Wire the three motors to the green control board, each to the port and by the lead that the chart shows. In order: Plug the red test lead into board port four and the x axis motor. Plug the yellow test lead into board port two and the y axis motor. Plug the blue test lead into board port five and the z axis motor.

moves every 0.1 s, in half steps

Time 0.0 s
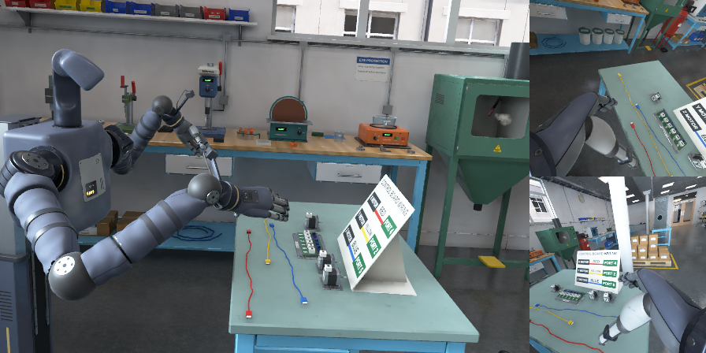C514 R503599555512563577597477503096t515488623i521606624m504606625r487607622l472604602e412616483 L453594710566566465483467407096t515512623i521394624m504394625r487393622l472396602e370615728

hold
Lm500502500
Li498500500m500519499r500511501l500502501
Li496500500m500544485r500542494l502524507
Li495500500m502555462r502563467l506554496
Lm502540457r503550448l507561468
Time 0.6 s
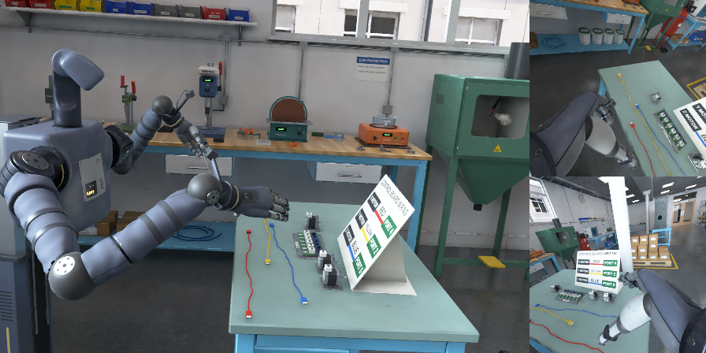C514 R503599555512563577597477503096t515488623i521606624m504606625r487607622l472604602e413616483 L453594710566566465483467407075t515512623i517395624m505448599r488450602l476438605e370615728

Li498500500m502517470l505538455
Lm501504487l501511465
Lm500501494l500500486
Lm500500495r500500498l501500496
Rm500498500 Lr500499496l501499497
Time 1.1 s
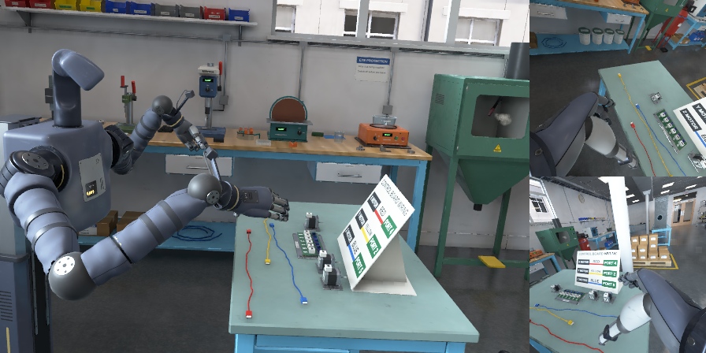C514 R503599555512563577597477503096t515488623i521606624m504606625r487607622l472604602e412616483 L453594710566566465483467407071t515512623i515395624m506457575r490460570l479462562e370615728

Ri498500500m500481499r500489501l500498501 Lr500500498l501500498
Ri496500500m500456485r500458494l502476507 Lr500500498l500499499
Ri495500500m502445462r502437467l506446496 Lr500500498l500499499
Rm502460457r503450448l507439468
Ri498500500m502483470l505462455
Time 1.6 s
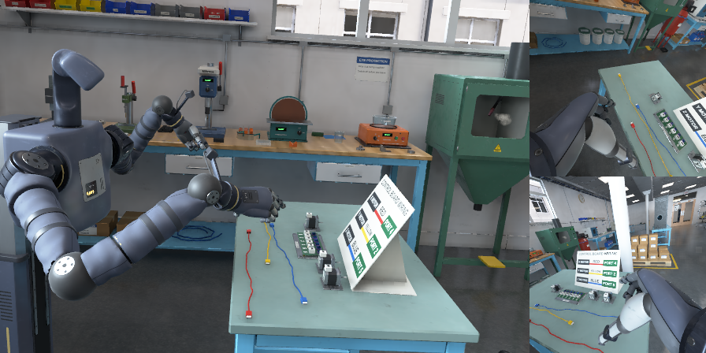C514 R503599555512563577597477503072t515488623i516604624m506545585r490540580l478541586e412616483 L453594710566566465483467407072t515512623i515394624m506456574r490460566l479461560e370615728

Rm501496487l501489465
Rm500499494l500500486
Rm500500495r500501495l501500495
R500496500l501501497 L500496500
R500488500r500500498l501500499e500488500 L500488500e500488500
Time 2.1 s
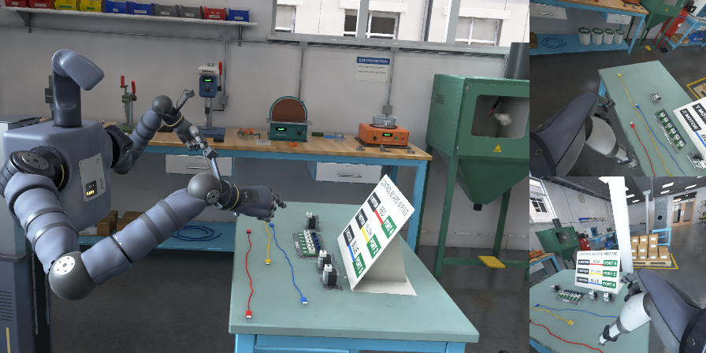C514 R503598555512563577597477503072t515488623i515605624m506544574r490540567l479538561e413616483 L453593710566566465483467407072t515512623i515394624m506456574r490460566l479461560e371615728

R500478500r500500499l500501499e500476500 L500478500e497476499
R500466500e498466501 L500468500e497466499
R497458499e500460500 L497458499e502460499
R500448500e502454499 L498448501e508452504
R500452500e504454499 L500450500e508454504
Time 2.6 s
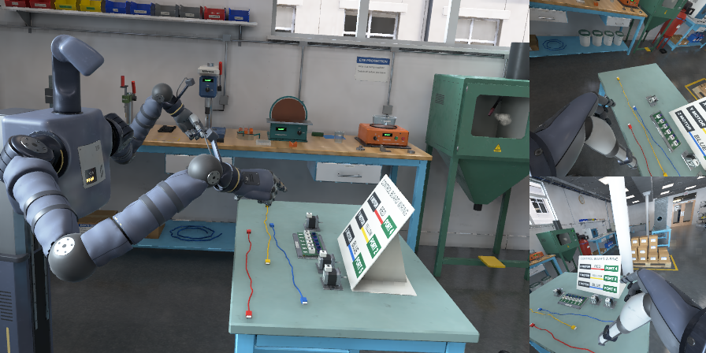C514 R503587555512563577597477503072t515488623i515606624m506544574r490540566l479539560e413606483 L452582710566566465483467407072t515512623i515394624m506456574r490460566l479461560e371605728

R500458500e500458500 L500456500e503458501
R500456500e500458500 L500456500e500456500
R500456500e500458500 L500456500e500456500
R500458500e500458500 L500458500e500458500
R500462500e500460500 L500462500e497460499
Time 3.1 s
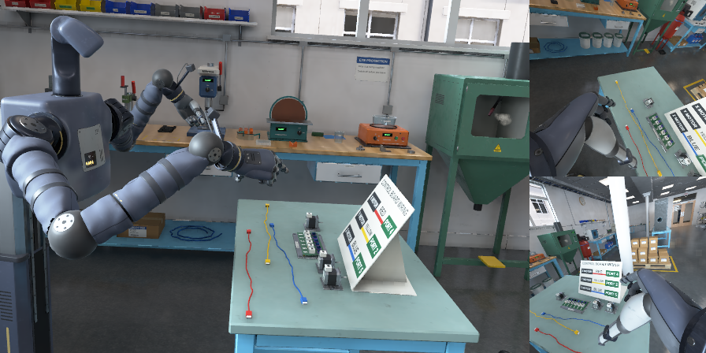C514 R503575555512563577597477503072t515488623i515606624m506544574r490540566l479539560e413594483 L453570710566566465483467407072t515512623i515394624m506456574r490460566l479461560e372593729

R500460500e500460500 L500460500e500460500
R499462498e498462501 L500462500e499462498
R499458498e500458500 L500458500e500458500
R498458501e500458500 L499458498e500458500
R500458500e500458500 L500458500e500458500
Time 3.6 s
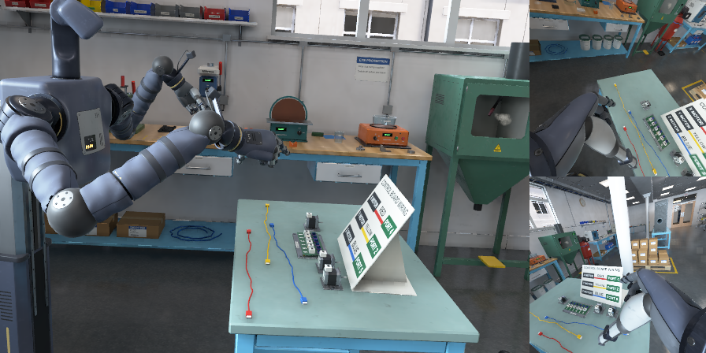C514 R503564555512563577597477503072t515488623i515606624m506544574r490540566l479539560e413583483 L453559710566566465483467407072t515512623i515394624m506456574r490460566l479461560e372582728

R500458500e500458500 L500458500e500460500
R500458500e500458500 L500458500e500460500
R500460500e500460500 L500460500e497460499
R500462500e498460501 L500462500e495462498
R500470500e496464500 L498470501e490466495
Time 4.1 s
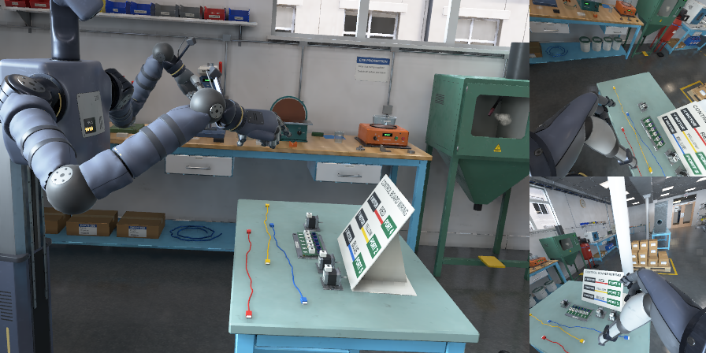C514 R503553555512563577597477503072t515488623i515606624m506544574r490540566l479539560e413572483 L453548710566566465483467407072t515512623i515394624m506456574r490460566l479461560e371571728

R498480501e496476500 L497480499e492476496
L499492498
hold
R502498499
hold
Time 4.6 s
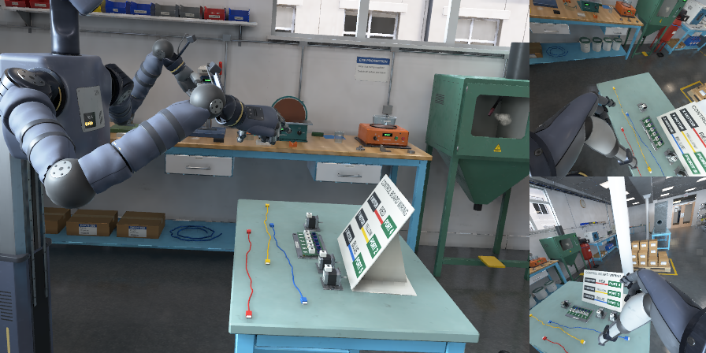C514 R503551555512563577597478503072t515488623i515606624m506544574r490540566l479539560e412569483 L453546710566566465483467407072t515512623i515394624m506456574r490460566l479461560e370568728

hold
L498498501
B500500503
B500500510
B501500518
B501500525
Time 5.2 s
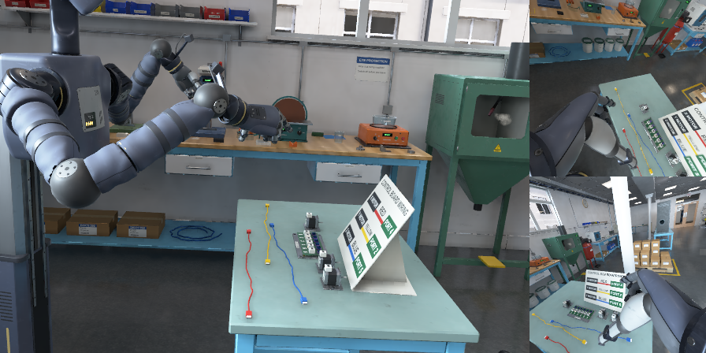C514 R504551558510563577597477506072t515488623i515606624m506544574r490540566l479539560e416569485 L450546712567566467486467406072t515512623i515394624m506456574r490460566l479461560e367568728

R501500504 L499500503 B501500532
B501500540
R499498503 B501500546
B501500552
B501500557
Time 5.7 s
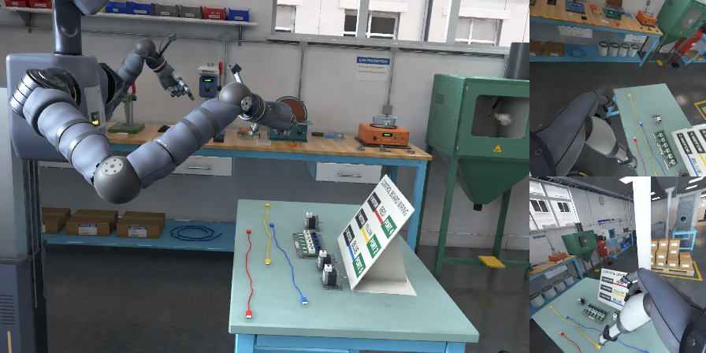C514 R509551583498563578595477521072t515488623i515606624m506544574r490540566l479539560e434569496 L431546725572566478501467405072t515512623i515394624m506456574r490460566l479461560e347568728

L498500501 B502500563
B502500567
R501500502 B502500571
B502500575
L498498501 B502500578
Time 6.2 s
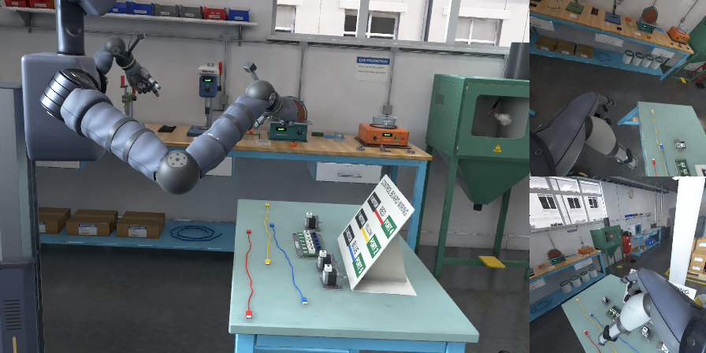C514 R510551623478563574586478545072t515488623i515606624m506544574r490540566l479539560e460569520 L397546741575566497525467409072t515512623i515394624m506456574r490460566l479461560e315568721

B502500580
L498500501 B502500582
B502500583
B502500583
B503500583
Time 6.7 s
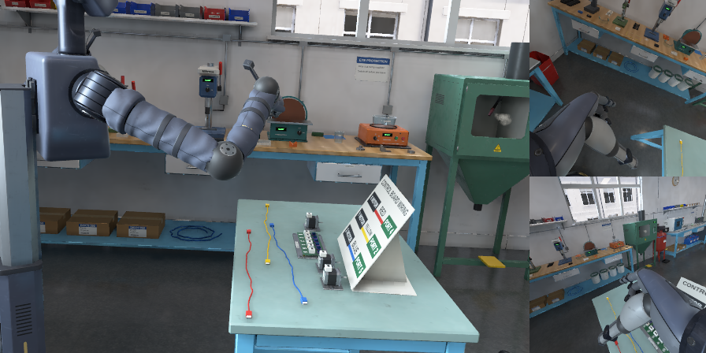C514 R496551669456563564568478569072t515488623i515606624m506544574r490540566l479539560e481569555 L353546746572566520552467421072t515512623i515394624m506456574r490460566l479461560e281568702

B503500582
B502500580
B502500577
B502500573
B502500570
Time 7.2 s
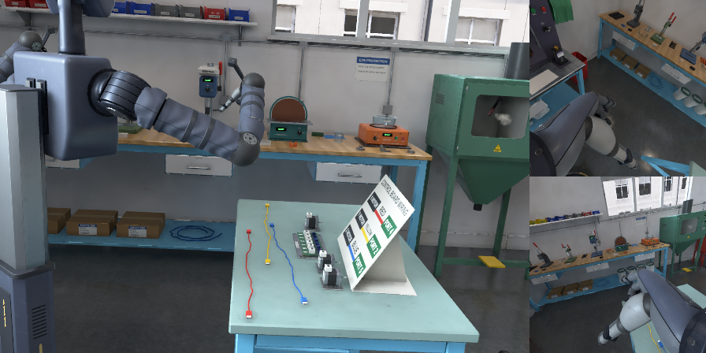C514 R471551708439563548545478587072t515488623i515606624m506544574r490540566l479539560e490569594 L311546739563566541573467440072t515512623i515394624m506456574r490460566l479461560e255568675

B502500565
B502500560
B501500555
L502498499 B501500549
B501500543
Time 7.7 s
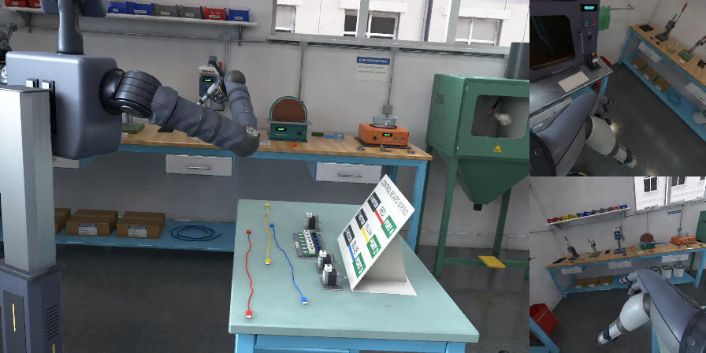C514 R445551730430563533524478594072t515488623i515606624m506544574r490540566l479539560e488569624 L282546725552566554585467458072t515512623i515394624m506456574r490460566l479461560e242568651

R501498497 L502500499 B501500536
B501500529
R504500499 B501500521
L503498501 B501500514
R504500499 L503498501 B500500507
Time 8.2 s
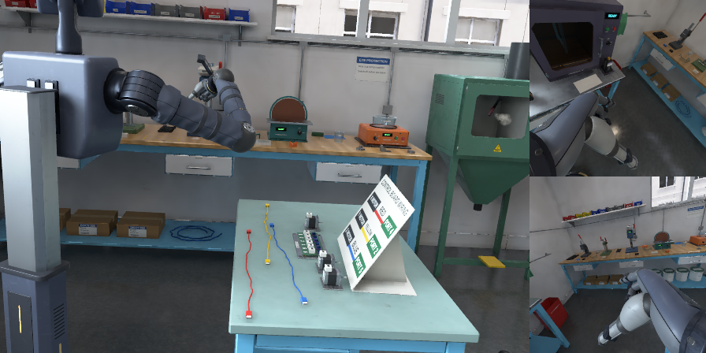C514 R432551739427563526514477596072t515488623i515606624m506544574r490540566l479539560e486569637 L270546717546566559589467467072t515512623i515394624m506456574r490460566l479461560e238568639

B502500498
L502500499 B508500488
B516500476
R507504506 B524499466
R509506507 L508502510 B531499456
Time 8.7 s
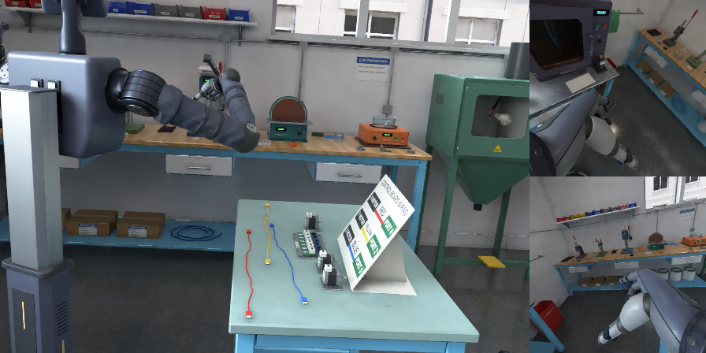C514 R442551739429563531521477595072t515488623i515606624m506544574r490540566l479539560e490569635 L279546727550566556586467461072t515512623i515394624m506456574r490460566l479461560e243568653

B537498449
L506500504 B542498441
B546497434
L504498499 B550497429
B553496426
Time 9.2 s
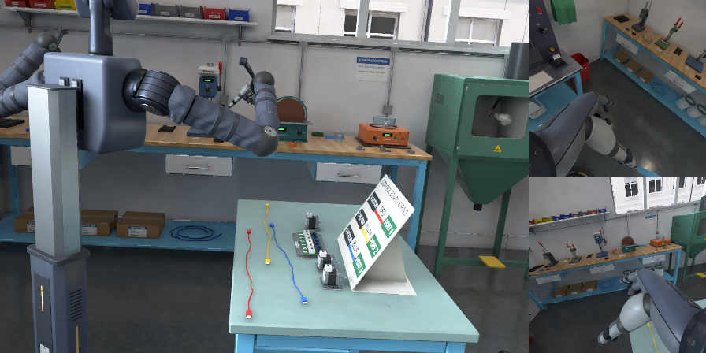C514 R483551737438563546542477588072t515488623i515606624m506544574r490540566l479539560e505569625 L322546765562566543575467442072t515512623i515394624m506456574r490460566l479461560e268567701

R506502500 B554496423
B554496423
B554496425
B552496426
B549496430
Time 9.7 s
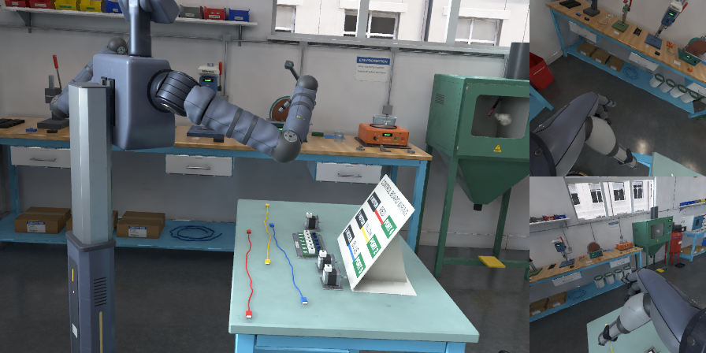C514 R532551722454563562566478572072t515488623i515606624m506544574r490540566l479539560e519569607 L386546795571566523555467423072t515512623i515394624m506456574r490460566l479461560e315567750

B545497437
B541497444
R496498500 B535498451
B529498460
B522499470
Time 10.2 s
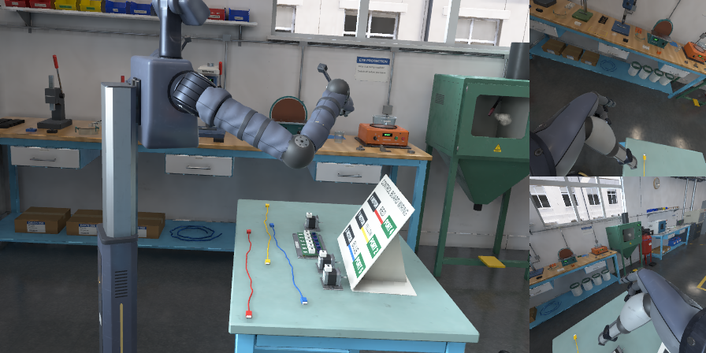C514 R563552703468563571580478556072t515488623i515606624m506544574r490540566l479539560e526569593 L436546805574566507538467413072t515512623i515394624m506456574r490460566l479461560e357567775

R493496498 L491498499 B514499481
R492496501 B507499491
L489500500
hold
hold
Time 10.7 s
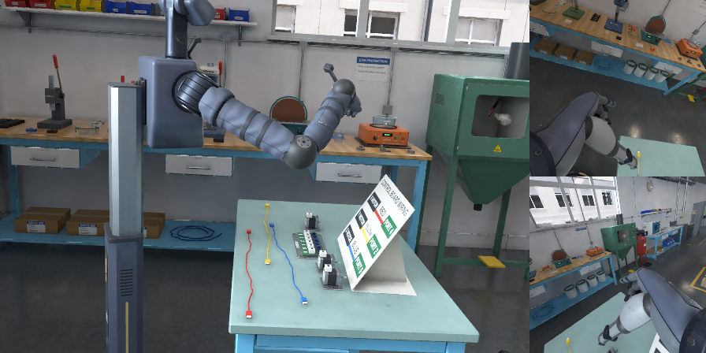C514 R567551700470563572581477554072t515488623i515606624m506544574r490540566l479539560e528569592 L443546806575566505535467412072t515512623i515394624m506456574r490460566l479461560e364568778

R502500499
hold
hold
hold
hold
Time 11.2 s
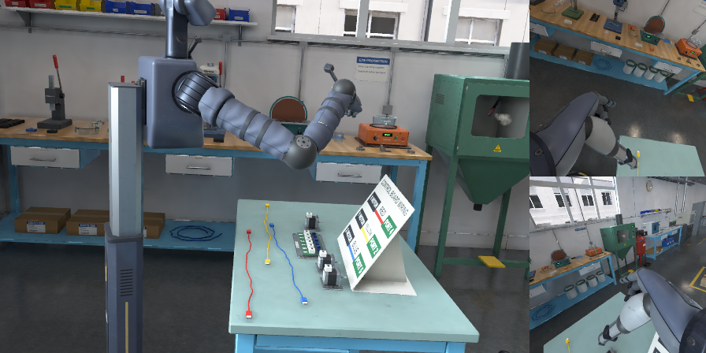C514 R567551699470563572582478553072t515488623i515606624m506544574r490540566l479539560e527569591 L444546805575566505534467412072t515512623i515394624m506456574r490460566l479461560e364568778

hold
B500500500
Le495494498
Le485488493
Le479482491
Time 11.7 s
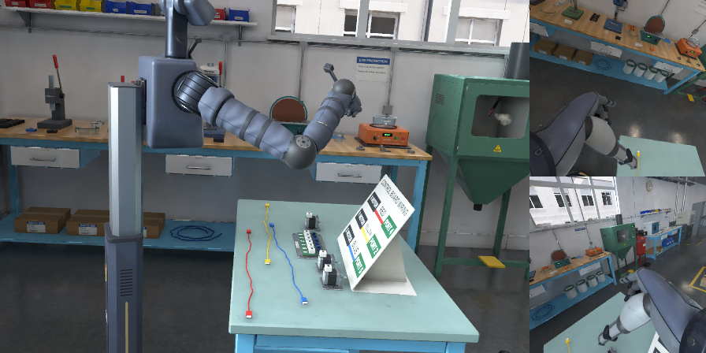C514 R567551699470563572582478553072t515488623i515606624m506544574r490540566l479539560e527568591 L444546805575566505534467412072t515512623i515394624m506456574r490460566l479461560e363566777

Le482482492
Re504482488
Re506464475
Re507456472
Re505456473
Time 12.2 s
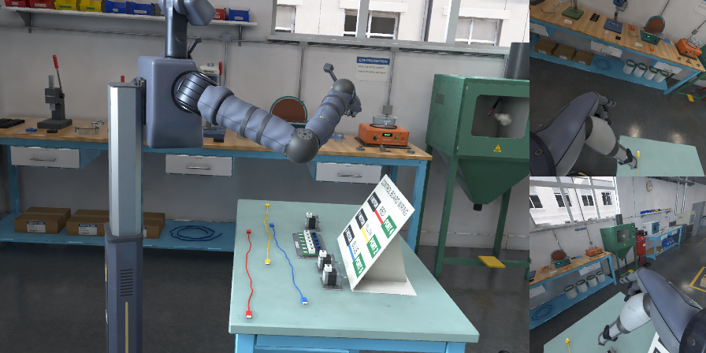C514 R567551699470563572582477553072t515488623i515606624m506544574r490540566l479539560e528562587 L444546805575566505534467412072t515512623i515394624m506456574r490460566l479461560e360564776

Re504456477
Rt500502500i500499500e503456480 Lt500498500i500501500
R499502496503502501500t500510501i500491501 L499506503t500490501i500509501
R497506492510504503500t500513501i500488501e491500480 L500516506499500503500t500487501i500512501
R494514489517508506500t500515501i500485501 L500528513496500506500t500485501i500515501
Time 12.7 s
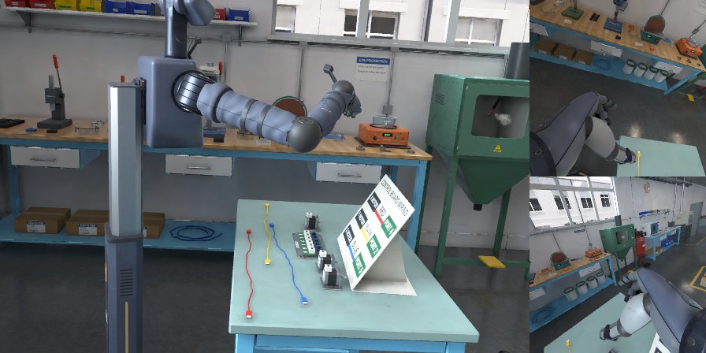C514 R567552699471560574583477551059t515497624i515597625m506544574r490540566l479539560e528555581 L444548806574567504534467412058t515503624i515403625m506456574r490460566l479461560e360565776

R491520482527512509500t500513500i500486500 L500542517493498509500t500487500i500514500
R487524475536514510500t500513500i500487500 L501556521494500513500t500487500i500513500
R483526470541516513500t500514500i500487500 L504564522493500515500t500486500i500513500
R477522466544514516500t500512500i500487500 L504572522491500516500t500488500i500513500
R472518464546512515500t500510500i500488500 L503578520491502516500t500490500i500512500
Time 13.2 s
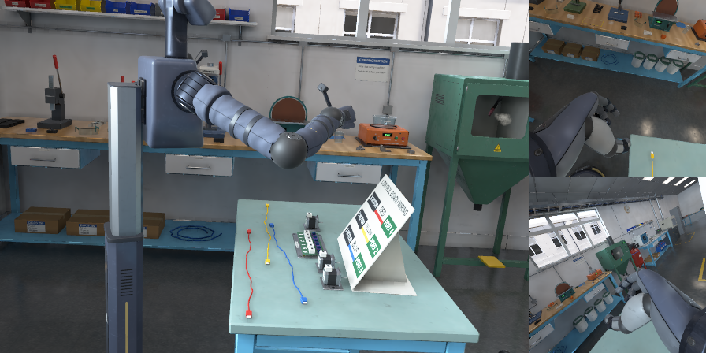C514 R563556692477529593591473531027t515518624i515575625m506544574r490540566l479539560e518565569 L444564811566575499538465414026t515483624i515425625m506456574r490460566l479461560e358565773

R468516460548510514500t500508500i500496500 L504584516491502516500t500492500i500504500e505512496
R465512457549508516500t500502500i500496500 L506584511492504518500t500498500i500504500e509514501
R468508454549506516500t500503500i499498500e440550477 L509582507492506518500t500497500
R469508452548506514500t500505499i500494499l500500499e451528477 L510584503492506520500t500496499i500505499e508506505
R471508451548504514500t500501500i499500500e462514478 L511584496492508520500t500499500i499500500e514512508
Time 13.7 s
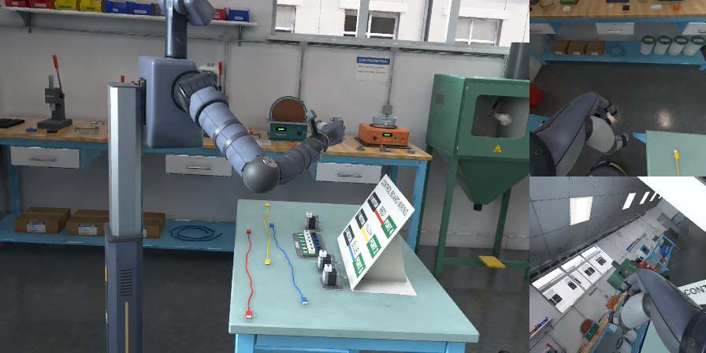C514 R555558680484483597596477512015t515525624i515567625m506544574r490540566l479539560e501579562 L446588814552585489541465416015t515475624i516433625m506457574r490460566l479461560e359567774

R474510448550504514500t501507499i501493499r500500499 L512582491494510517500t500493499i500507499e510500511
R476514447549502512500t500499500i500501500r499500500 L512582485494512519500t500501500i500499500
R477518444549502512500t500499500r499500500l500500501 L514582480492512520500t500501500i500499500e517500517
R481522443549502512500i499503501r500500501 L516580475494514519500t500502501e524504519
R481526443548502510500 L517578472494516519500
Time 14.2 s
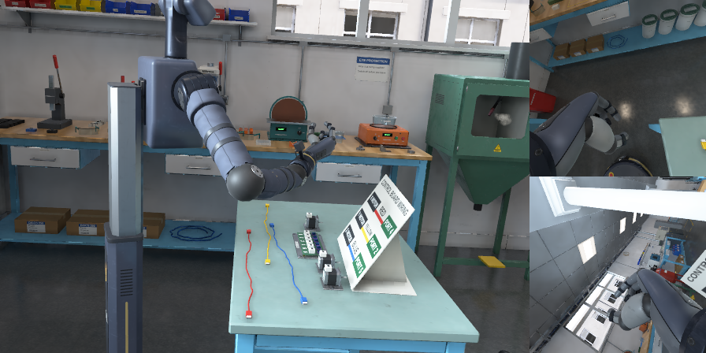C514 R549560663491440579599486500014t515526624i515567625m506544574r490540566l479539560e492584559 L449611809534592479537466413014t515474624i516433625m506456574r490460566l479461560e363567778

R481530443548502510500 L520576467494518519500
R480534441550502509500 L522570462494520519500
R477538443550502509500r500500499 L522562456495522521500
R476542445548500510500 L523552453497524520500
R477542449548500508500 L521540452496524518500e561468544
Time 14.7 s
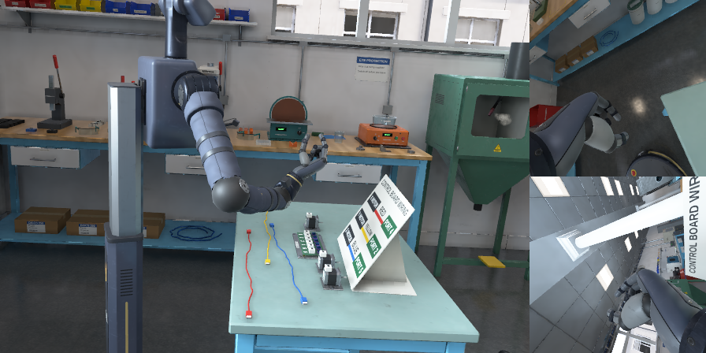C514 R542568646499411545600496494014t515526624i515567626m506544574r490540566l479539560e483593562 L454630798510595470525469408013t515473625i515433625m506456574r490460566l479461560e376558790

R479538454544500505500 L519528453498524518500e547516519
R478536457543500506500 L522520449498526518500e541552502
R475538454545500507500 L527512439498530518500e545566494
R473542450549500505500 L528506432499534520500
R472542448549498505500 L531502429501538519500
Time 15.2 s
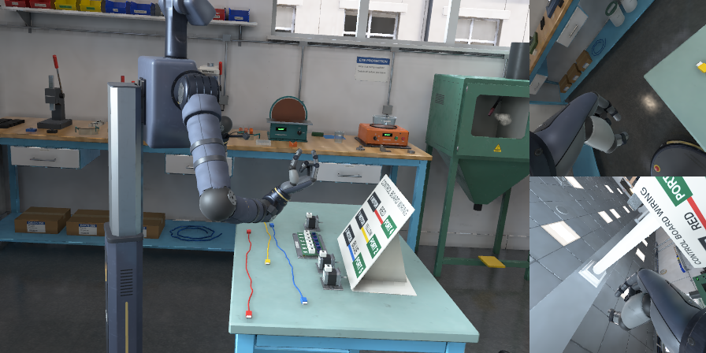C514 R536579631505400503600505495014t515526624i515567626m506544574r490540566l479539560e475601569 L459635782485594470505470405013t515473625i515433625m506456574r490460566l479461560e390571791

R474540448549498505500 L533502428502538516500
R474540448551500505500 L531502429504538516500
R474538448551502505500 L530502431506538515500e569544485
R474536448548502504500e457518516 L531504433505536513500e576520498
R477538449548500502500e439518518 L531504433506536511500e588494512
